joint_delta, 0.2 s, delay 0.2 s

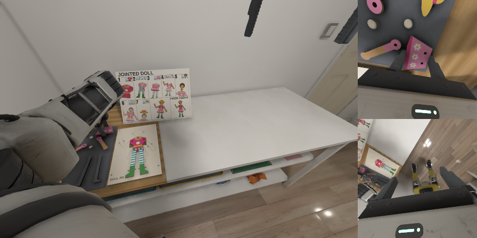R joints 150 -1 -125 62 -24 99 -132, 403 4 1285, 0 0 -100, 0 -100 0, 110. L joints 83 30 122 55 78 63 48, 345 641 804, 0 0 -100, 75 66 0, 57. Torso joints 427. Base. Head 29 41. Camera 114 41 1309, 66 37 -65, 49 -87 0

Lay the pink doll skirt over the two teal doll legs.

R500501500501500500500500 L536483480543493509484491 B500500500
